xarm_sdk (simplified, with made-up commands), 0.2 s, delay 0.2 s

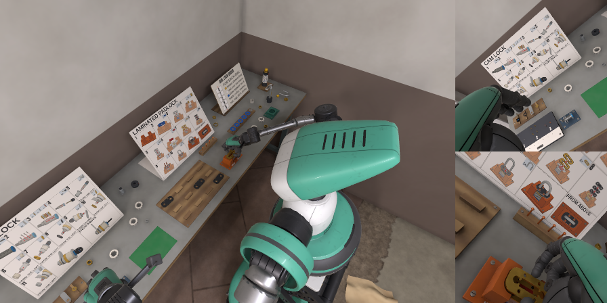R 500 -259 46, 2 3 -100, 100 1 2, 16, tips 17 25 107, 17 67 109, 6 44 64, -10 42 58, -22 41 52. L 328 498 381, 0 0 -100, -100 0 0, 96, tips 15 12 123, 21 -106 124, 4 -106 125, -13 -107 122, -28 -104 102. Base. Camera 12 469 1127, 37 -52 -77, -82 -57 0
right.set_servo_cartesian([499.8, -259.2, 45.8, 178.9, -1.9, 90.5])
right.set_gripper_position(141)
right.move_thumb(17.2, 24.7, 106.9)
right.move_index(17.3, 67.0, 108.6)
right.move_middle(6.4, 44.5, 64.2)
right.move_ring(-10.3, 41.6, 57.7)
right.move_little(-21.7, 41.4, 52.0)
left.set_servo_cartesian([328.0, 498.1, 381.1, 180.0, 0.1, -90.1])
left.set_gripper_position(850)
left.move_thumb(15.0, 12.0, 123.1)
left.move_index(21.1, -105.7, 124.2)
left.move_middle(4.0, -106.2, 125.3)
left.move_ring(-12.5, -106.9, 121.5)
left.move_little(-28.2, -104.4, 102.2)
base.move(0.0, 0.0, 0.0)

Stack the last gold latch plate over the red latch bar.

right.set_servo_cartesian([499.8, -259.4, 42.7, 178.9, -5.0, 90.3])
right.set_gripper_position(9)
right.move_thumb(16.9, 27.3, 104.9)
right.move_index(18.3, 60.4, 106.1)
right.move_middle(6.4, 44.5, 64.1)
right.move_ring(-9.9, 41.4, 57.8)
right.move_little(-21.4, 41.4, 51.8)
left.set_servo_cartesian([327.6, 497.9, 381.2, 180.0, 0.1, -90.1])
base.move(-0.1, 0.1, 0.0)
